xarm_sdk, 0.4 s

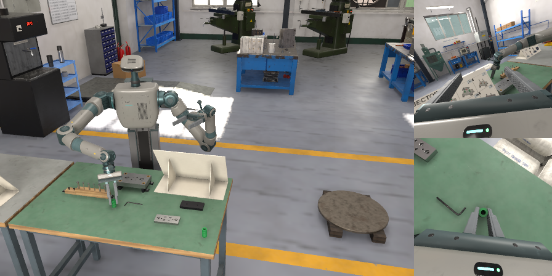R 786 -71 880, 46 11 -88, 23 -97 0, 24. L 442 319 1183, 71 -70 -7, -71 -70 -13, 128. Base. Camera 2313 356 2002, -90 6 -44, 7 100 -1
right.set_servo_cartesian([786.5, -71.5, 879.7, -179.9, -28.5, 13.0])
right.set_gripper_position(157)
left.set_servo_cartesian([441.6, 318.6, 1183.5, -119.1, -81.7, -106.0])
left.set_gripper_position(850)
base.move(0.0, 0.0, 0.0)

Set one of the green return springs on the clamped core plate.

right.set_servo_cartesian([785.8, -71.4, 889.6, -179.9, -28.5, 13.0])
right.set_gripper_position(0)
left.set_servo_cartesian([441.8, 318.7, 1183.4, -118.6, -81.6, -106.5])
